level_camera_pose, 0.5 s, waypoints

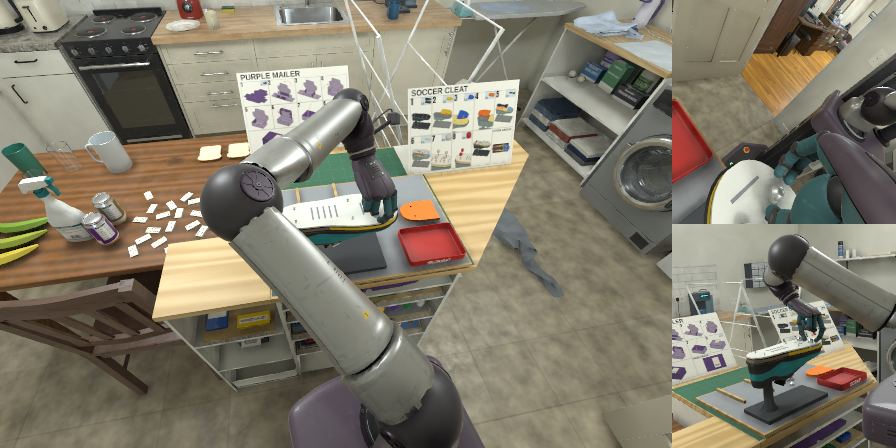R 98 523 494, 0 100 -1, 52 0 -86, 29, tips 15 25 124, 24 69 125, 7 69 126, -10 41 66, -21 39 60. Base. Camera 754, 0 76 65, 100 0 0
R525631374500600499552500414029t500500500i500500500m500500500r500500500l500500500 B500500500

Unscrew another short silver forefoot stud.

R524631374500600499552500414014t500508500i500492501m500490500
